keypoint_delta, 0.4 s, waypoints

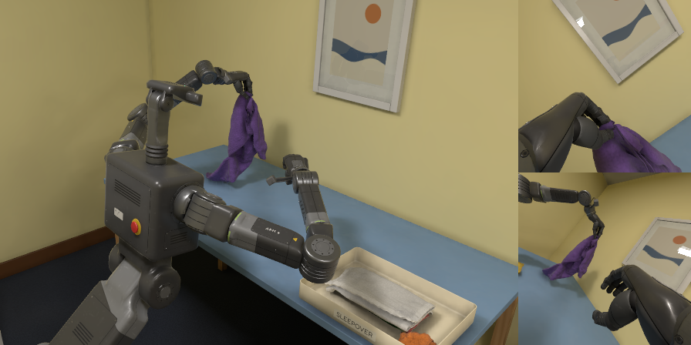R 121 679 1567, -9 71 70, -8 -71 70, 42, tips 15 18 125, 21 75 125, 4 76 125, -12 76 121, -28 78 109. L -26 505 1972, 43 84 33, -66 54 -52, 4, tips 15 -33 125, 22 -52 126, 3 -53 126, -13 -48 122, -28 -49 109. Base. Camera 1721, 1 40 92, 100 -3 0

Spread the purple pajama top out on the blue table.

R500500500500503497500497503t500500500i500500500m500500500r500500500l500500500 L512482440523489501517491493t504464483i497520491m501511494r500501499l500500500 B500500500
